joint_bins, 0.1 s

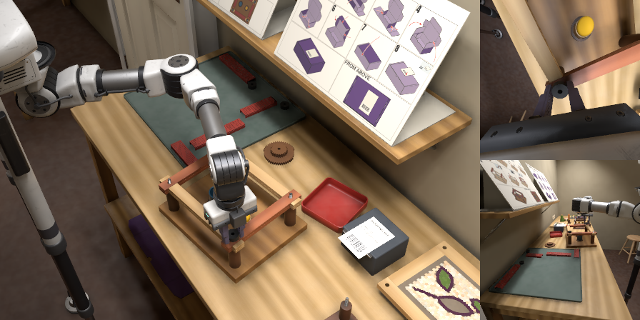R joints 26 93 88 84 87 93 165, 460 -540 938, 0 0 -100, 100 -7 0, 28. Torso joints 642. Base. Camera 49 -1279 2018, 37 61 -70, 83 -55 -4

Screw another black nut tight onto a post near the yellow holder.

128 128 128 128 128 128 128 36 128 128 128 128
